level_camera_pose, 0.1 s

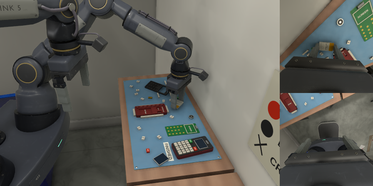R -176 316 471, 0 100 0, -17 0 -99, 110. L 136 513 685, 0 100 0, -61 0 -79, 48. Base. Camera 533, -2 56 83, 100 3 0
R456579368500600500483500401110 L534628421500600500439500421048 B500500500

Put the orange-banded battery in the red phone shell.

L533622421500600500442500418038
